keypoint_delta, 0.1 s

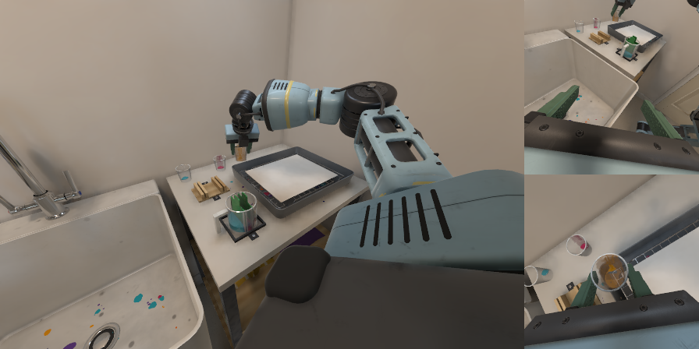R -84 279 632, -15 87 47, 97 3 25, 49. L -308 241 4, 34 50 80, 92 -1 -39, 110. Base. Head -58 32. Camera 406, 0 52 85, 100 0 0

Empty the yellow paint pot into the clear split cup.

R496522553491484518480483526 L500500500 E501500
